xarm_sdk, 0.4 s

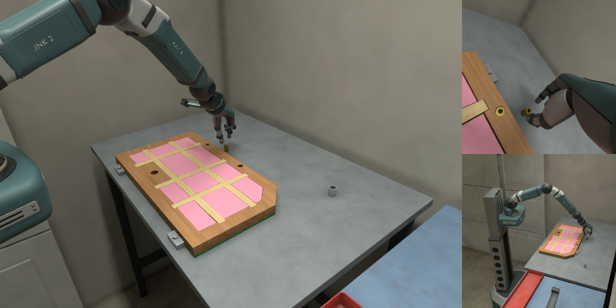R 744 57 56, -1 -2 -100, 100 8 -1, 16, tips 15 25 125, 15 69 126, 6 43 74. Base. Camera 11 -601 524, 66 58 -48, 64 -77 -5
arm.set_servo_cartesian([744.5, 57.3, 56.1, -179.5, 0.9, 94.8])
arm.set_gripper_position(144)
arm.move_thumb(15.2, 24.8, 124.5)
arm.move_index(15.4, 68.5, 125.8)
arm.move_middle(6.4, 43.4, 73.9)
base.move(0.0, 0.0, 0.0)

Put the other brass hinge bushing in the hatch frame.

arm.set_servo_cartesian([745.5, 56.6, 55.4, -179.9, 1.0, 94.8])
arm.move_thumb(14.9, 24.0, 125.0)
arm.move_index(15.3, 68.4, 125.7)
